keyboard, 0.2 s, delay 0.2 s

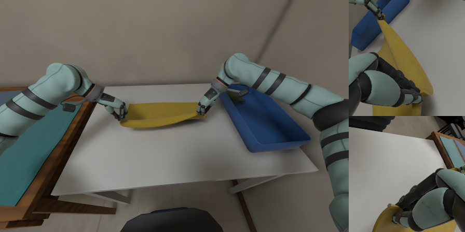R 133 370 339, 1 100 8, -86 4 -50, 0, tips 12 30 105, 18 42 105, 6 42 106. L -213 370 306, -1 100 -5, -98 -2 -17, 0, tips 16 -33 106, 19 -41 105, 7 -42 107. Base. Head -6 37. Camera 494, 2 76 65, 100 -2 0

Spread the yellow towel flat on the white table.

R> d3 f28 s30 k8 l2 L> d3 f28 s31 k6
